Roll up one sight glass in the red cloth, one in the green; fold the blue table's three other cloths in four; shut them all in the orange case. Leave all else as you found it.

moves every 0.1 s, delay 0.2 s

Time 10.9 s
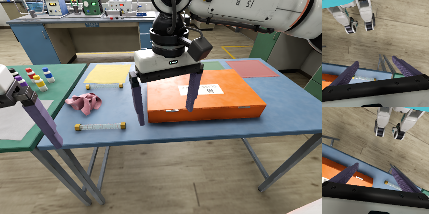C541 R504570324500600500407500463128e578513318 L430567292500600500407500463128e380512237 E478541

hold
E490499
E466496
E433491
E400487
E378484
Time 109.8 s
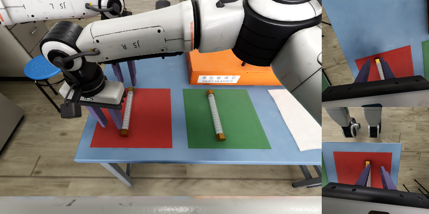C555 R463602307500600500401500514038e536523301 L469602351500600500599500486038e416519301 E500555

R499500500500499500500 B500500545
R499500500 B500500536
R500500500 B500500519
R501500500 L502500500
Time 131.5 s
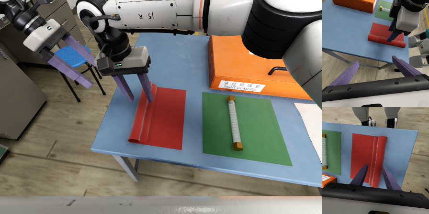C555 R484597328520598497403521514055e539521302 L444587347556582492515481403128e383532281 E500555

hold
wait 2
R499502500500500499494
R498504501
R498504500500500499500
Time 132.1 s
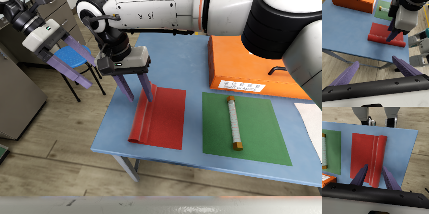C555 R484597328520598497403520514055e539521302 L443587347556582492515481403128e383532281 E500555

R500501500e500511502
R500500500500500500492e502515503
R499505502500500499500
R497511502500500497500
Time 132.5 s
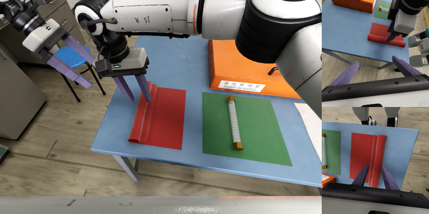C555 R484598328521598497403522514046e538525302 L443587347556582492515481403128e383532281 E500555

R496514501500500497500
R496515501500500498500
R499515501500500498500
R501514500
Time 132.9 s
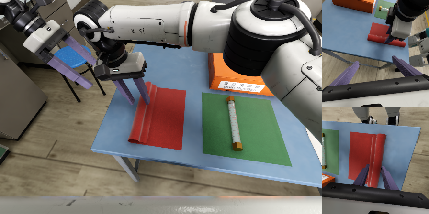C555 R483602329525597496404525514046e534528301 L443588347556582492515481403128e383532281 E500555

R502512500
R503511500
R503508500
R502505500
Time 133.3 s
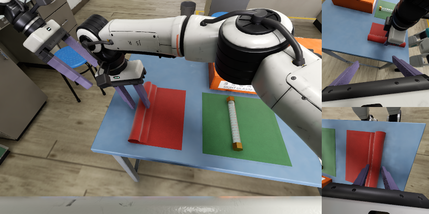C555 R483609329526596496405527514046e532532300 L443588347556582492515481403128e383532281 E500555

hold
hold
hold
R500501500500500503496
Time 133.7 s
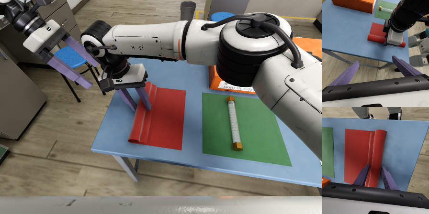C555 R483611329526596497405527514046e533533301 L443587347556582492515481403128e383532281 E500555

R499501500501500505494
R500502500501500508500
R499503500501500511500
R500503500501500510500
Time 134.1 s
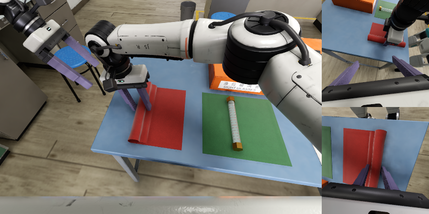C555 R483611329521598497403521514040e536533302 L443587347556582492515481403128e383532281 E500555

R500501499501500507500
hold
hold
hold
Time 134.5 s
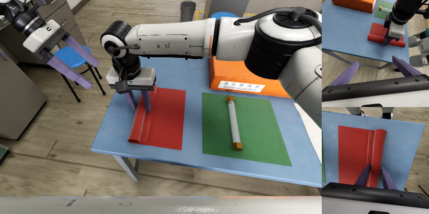C555 R483612329509600499401509514040e547532305 L443587347556582492515481403128e383532281 E500555

R500500500499500500495
hold
hold
hold
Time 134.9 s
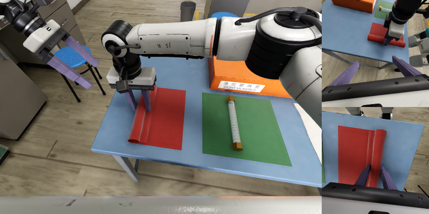C555 R483612329509600498401509514040e547533305 L443588347556582492515481403128e383532281 E500555

R500501500500500500495
hold
R500500500501500500495
hold
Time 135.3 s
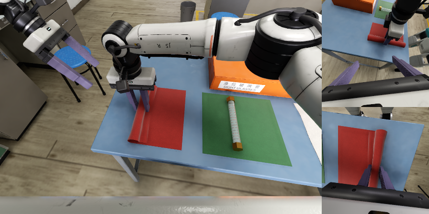C555 R483612329509600498401509514030e547533305 L443588347556582492515481403128e383532281 E500555

R500500500500500500495
hold
hold
hold
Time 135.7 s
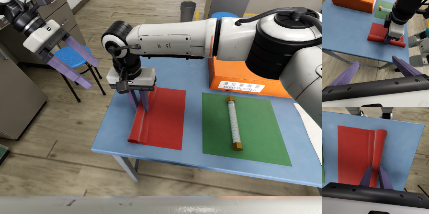C555 R483612329509600499401509514025e547533305 L443587347556582492515481403128e383532281 E500555

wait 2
R500499500500500502500
R500499500500500504500
R500498500501500506500
R500496500501500508500
R500494501501500511500
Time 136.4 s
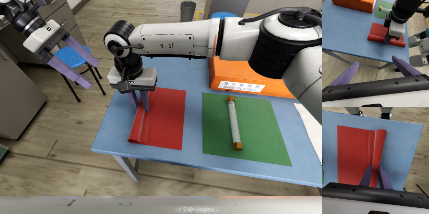C555 R483612329506600499401506514025e549533305 L443588347556582492515481403128e383532281 E500555

R500494501502500512500
R500495500502500513500
R500494499501500513500
R501495500501500513500
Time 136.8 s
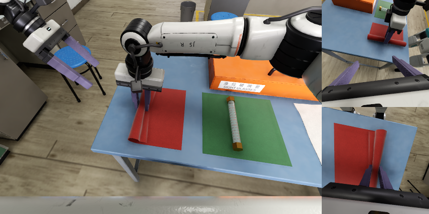C555 R483610329491600502401491514025e561533306 L443588347556582492515481403128e383532281 E500555

R500496500502500513500
R500497500502500513500
R500496500502500513500
R500497500501500514500
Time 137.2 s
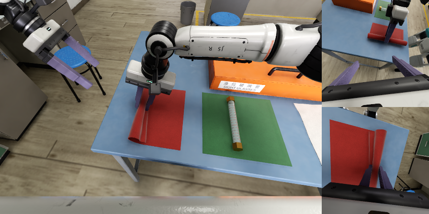C555 R483609329471596504405471514025e574536304 L443588347556582492515481403128e383532281 E500555

R500497500501500514500
R501497500502500513500
R501496500502500513500
R501496500502500513500
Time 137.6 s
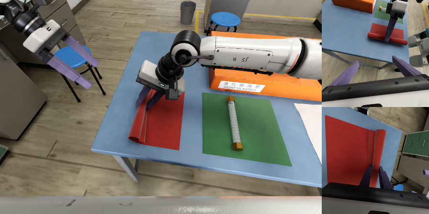C555 R483607329452588506413452513025e586542300 L443588347556582492515481403128e383532281 E500555

R500496500502500513505
R500497499502500513500
R500498499502500513500
R501498500502500514500
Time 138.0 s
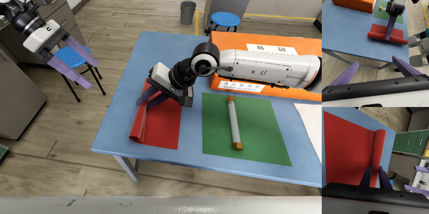C555 R484606329436576509424436511024e596548295 L443588347556582492515481403128e383532281 E500555

R501498500501500514500
R501498500501500513500
R501498500502500513500
R501498500502500513500
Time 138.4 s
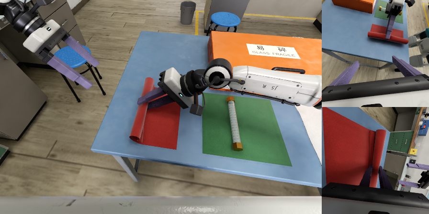C555 R484605329422561511439421509024e604555288 L443588347556582492515481403128e383532281 E500555

R501498500502500513500
R501498500502500512500
R502498500502500510500
R501499500502500507500
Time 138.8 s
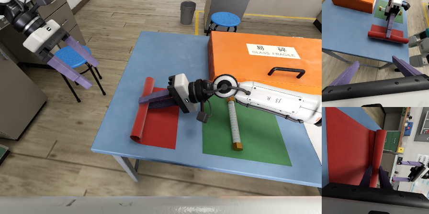C555 R484604329410543513458410507024e607567279 L443588347556582492515481403128e383532281 E500555

R501499500501500504500
hold
hold
hold
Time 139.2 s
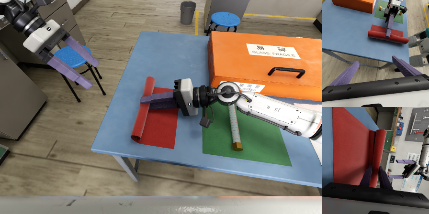C555 R485604329407534513466406505024e608572275 L443588347556582492515481403128e383532281 E500555

R500501499500500499500
R500503499500500497500
R501505499499500494500
R502506499499500492500
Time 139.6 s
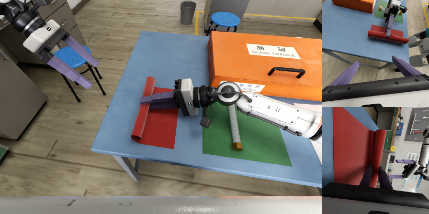C555 R485604329407535513466406505024e608571275 L443588347556582492515481403128e383532281 E500555

R502506499499500490500
R503505499498500490500e499477516
R503504499498500489500e498478515
R504503500499500489500e497480513
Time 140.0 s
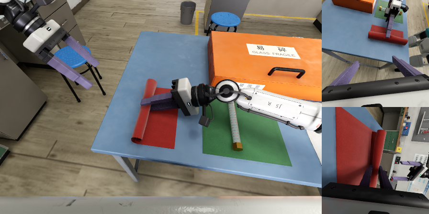C555 R486606328412545513455411506024e608565280 L443588347556582492515481403128e383532281 E500555

R503502499499500490500
R504502499498500490500
R504502500498500489500
R503502500499500489500
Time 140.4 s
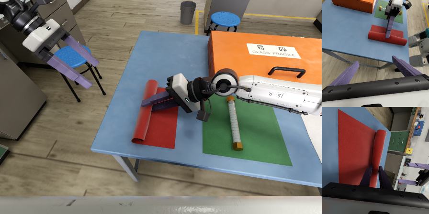C555 R487608328420559512441419508024e607556286 L443587347556582492515481403128e383532281 E500555

R502502500499500489500
R502502499498500490500
R503501500498500490500
R502501500499500490500
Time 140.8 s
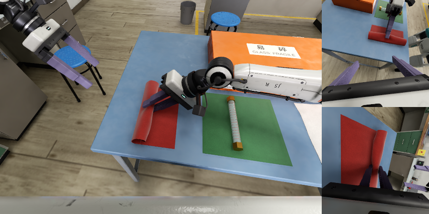C555 R488609328433573510428432511024e602549292 L443587347556582492515481403128e383532281 E500555

R502502500499500489500
R502502499498500489500
R502501500498500490500
R502501500499500491500
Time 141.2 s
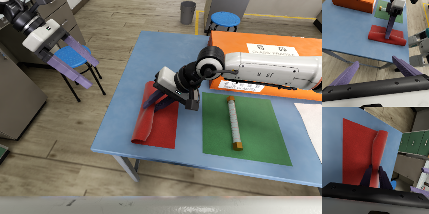C555 R489610328444582509419443512024e597545295 L443587347556582492515481403128e383532281 E500555

R502501499499500493500
R502501499499500496500
R501501500500500498500
hold
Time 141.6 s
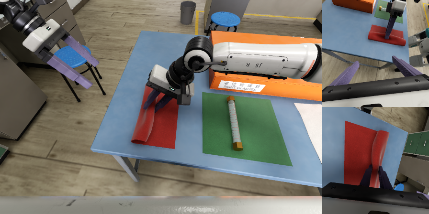C555 R490610328455589507412455513024e591541299 L443587347556582492515481403128e383532281 E500555

R500500500500500500500
hold
L501500500499500500491
R500500500500500501500 L502499499499499499500
R499500500500500502500 L505498499498498499483
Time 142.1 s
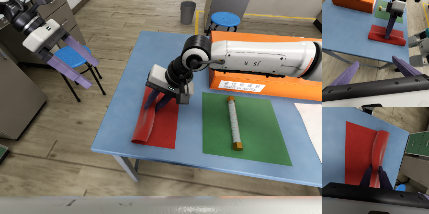C555 R490610328457590507411456513024e590541299 L443587347556582492515481403128e383532281 E500555

R499499500500500504500 L509497498496495500500
R498499500501500506500 L513495497494493500475
R498499500501500508500 L517494496493491499500
R497498500501500509500 L519493496492489499492
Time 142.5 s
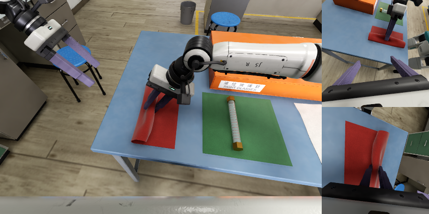C555 R490610328453588507413452513024e593542298 L446586346557582491520476405103e383531281 E500555

R497498500501500509500 L520493495491489499500
R498497501502500509500 L520492495490489499491
R498497501501500509500 L520492496491489499500
R498497500501500509500 L520493496491489499492
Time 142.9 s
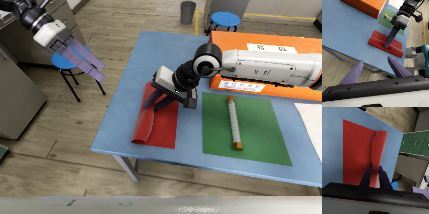C555 R489609328443582508419443512024e597545295 L453584345559580491532466412094e384531282 E500555

R498497500501500509500 L520493495491489499500e503494503
R498497501502500509500 L519494496491488499494e503493503
R498497501502500510500 L518496496491488500500
R498497500501500510500 L516500496490488500494
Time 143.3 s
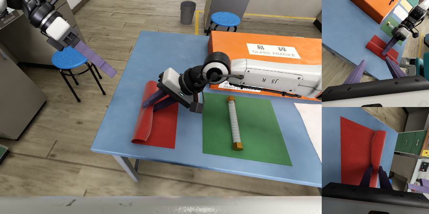C555 R488609328433573509428432511024e602550291 L462581343562578490546454424077e385529283 E500555

R497496501501500510500 L513503497490488500500
R497497501501500510500 L511507498490488501494
R497497500502500510500 L510510499490487501500
R497497500502500510500 L509511499490487501494
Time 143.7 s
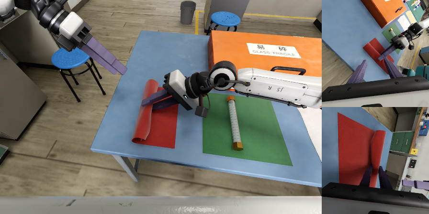C555 R487607328423562511438422509024e606555287 L469580341564576490558444441065e386527284 E500555

R497496500502500511500 L508511499489487502500
R497496500501500511500 L509511499489488502497
R498496501501500510500 L510511498490488501500
R498497501501500509500 L510512498491489501500
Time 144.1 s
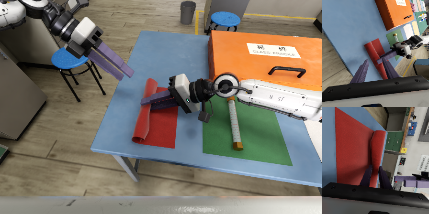C555 R486605328413547512453412507024e608564280 L474585341564576490570437466050e388528286 E500555

R498497500501500508500 L511513498493491501500
R498498499501500506500 L512515498495493501500
L512515498497496501500
R499499500501500501500 L511513498
